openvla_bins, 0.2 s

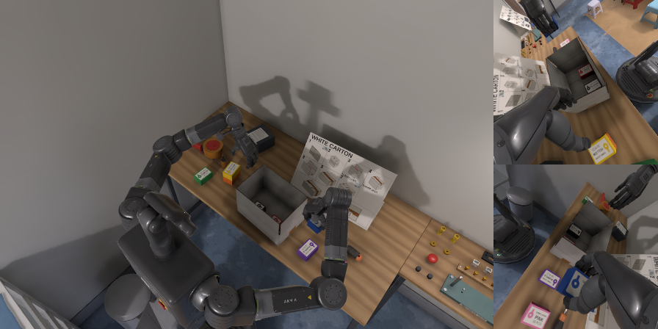R 268 226 1374, 21 74 63, -65 -38 66, 52, tips 15 13 124, 21 80 125, 4 80 125, -12 79 122, -28 84 109. L -27 -21 1575, -22 52 82, -77 -61 18, 75, tips 15 -2 124, 21 -92 125, 4 -92 126, -12 -93 122, -27 -94 108. Base. Camera 2273, -3 -62 -78

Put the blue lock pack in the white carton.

89 93 160 128 127 126 99 128 128 128 128 128 128 128 128 128 128 128 128 128 127 128 104 121 164 132 125 116 201 128 128 128 128 128 128 128 128 128 128 128 128 128 128 128 128 128 128
